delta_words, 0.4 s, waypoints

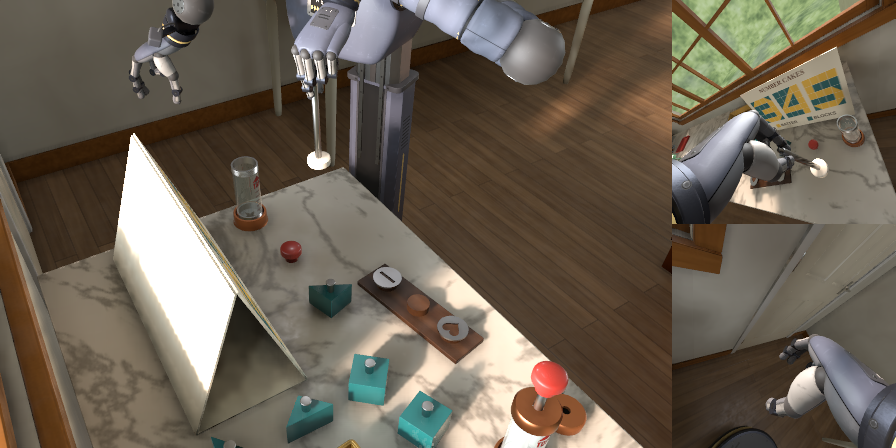R -359 602 1106, 0 100 0, -93 0 36, 64, tips 15 7 124, 24 86 126, 6 87 125, -10 40 66, -22 39 60. L -35 484 910, 0 100 0, 56 0 83, 0, tips 14 -35 124, 16 -55 126, 6 -45 63, -10 -43 56, -22 -42 51. Base. Camera 787, 0 65 76, 100 0 0

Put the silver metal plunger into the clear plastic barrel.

R right 2 up 1 near 1 tipaway 0 open 1t500500500i500500500m500500500r500501499l500500500 L right 2 tipaway 0t506473488i506529486m500500500r500500500l500500500 B500500446
